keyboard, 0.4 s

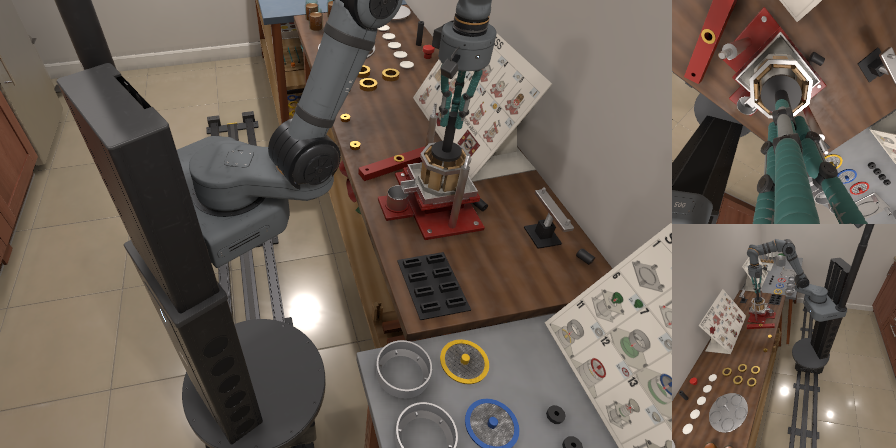R 245 603 894, 0 100 0, 98 0 21, 20. Base. Camera 1648, -1 72 69, 100 1 0

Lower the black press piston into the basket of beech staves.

> f39 s1 x10
